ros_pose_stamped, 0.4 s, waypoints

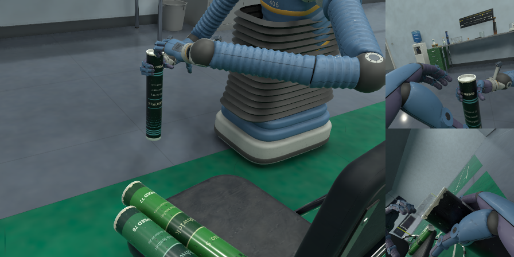R 694 -7 523, 17 97 16, 99 -17 -3, 65, tips 11 2 144, 22 84 141, 6 80 141, -10 81 137. L 704 122 595, -32 -62 -71, -52 74 -42, 109, tips 15 20 141, 23 -103 142, 6 -104 142, -11 -103 137. Camera 1384 1251 1080, -49 -71 -50, -84 53 7
right_pose: {position: {x: 0.6937, y: -0.0066, z: 0.5233}, orientation: {x: -0.502, y: -0.411, z: -0.575, w: 0.498}}
right_gripper: {position: 0.0646}
right_thumb: {thumb_x: 0.0106, thumb_y: 0.0020, thumb_z: 0.1438}
right_index: {index_x: 0.0216, index_y: 0.0837, index_z: 0.1413}
right_middle: {middle_x: 0.0058, middle_y: 0.0795, middle_z: 0.1411}
right_ring: {ring_x: -0.0096, ring_y: 0.0807, ring_z: 0.1372}
left_pose: {position: {x: 0.7040, y: 0.1219, z: 0.5948}, orientation: {x: 0.213, y: -0.901, z: 0.289, w: 0.245}}
left_gripper: {position: 0.1087}
left_thumb: {thumb_x: 0.0149, thumb_y: 0.0198, thumb_z: 0.1414}
left_index: {index_x: 0.0232, index_y: -0.1034, index_z: 0.1418}
left_middle: {middle_x: 0.0059, middle_y: -0.1044, middle_z: 0.1418}
left_ring: {ring_x: -0.0106, ring_y: -0.1034, ring_z: 0.1372}

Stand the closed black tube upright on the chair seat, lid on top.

right_pose: {position: {x: 0.6939, y: -0.0071, z: 0.5235}, orientation: {x: -0.502, y: -0.411, z: -0.575, w: 0.498}}
right_gripper: {position: 0.0494}
right_thumb: {thumb_x: 0.0117, thumb_y: 0.0101, thumb_z: 0.1454}
right_index: {index_x: 0.0215, index_y: 0.0755, index_z: 0.1411}
right_middle: {middle_x: 0.0059, middle_y: 0.0796, middle_z: 0.1411}
right_ring: {ring_x: -0.0097, ring_y: 0.0792, ring_z: 0.1371}
left_pose: {position: {x: 0.6977, y: 0.0987, z: 0.5481}, orientation: {x: 0.350, y: -0.776, z: 0.402, w: 0.337}}
left_gripper: {position: 0.1078}
left_thumb: {thumb_x: 0.0150, thumb_y: 0.0197, thumb_z: 0.1414}
left_index: {index_x: 0.0232, index_y: -0.1037, index_z: 0.1419}
left_middle: {middle_x: 0.0059, middle_y: -0.1033, middle_z: 0.1418}
